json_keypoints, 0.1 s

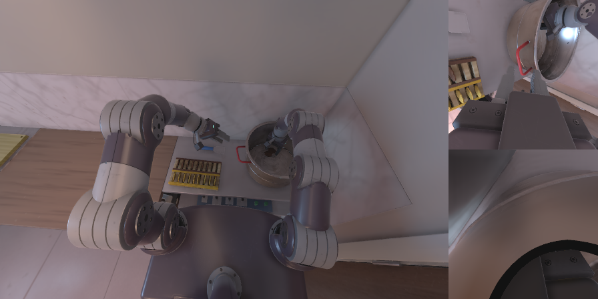R 557 -234 820, -1 0 -100, -58 -81 0, 58. L 442 46 1045, 14 -68 -72, -20 -73 65, 32. Base. Camera 14 6 1614, 55 5 -84, 9 -100 0
{"right": {"points": [557.9, -234.6, 940.5, 579.9, -202.3, 820.4, 534.3, -266.2, 820.6]}, "left": {"points": [425.1, 126.9, 1131.2, 436.3, 26.6, 1061.3, 446.7, 64.5, 1027.7]}, "base": [0.0, 0.0, 0.000]}

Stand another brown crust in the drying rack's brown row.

{"right": {"points": [557.1, -234.7, 935.6, 579.5, -202.5, 815.6, 534.0, -266.4, 815.6]}, "left": {"points": [424.9, 126.9, 1131.3, 436.2, 26.7, 1061.3, 446.5, 64.6, 1027.8]}, "base": [-0.1, -0.1, 0.000]}
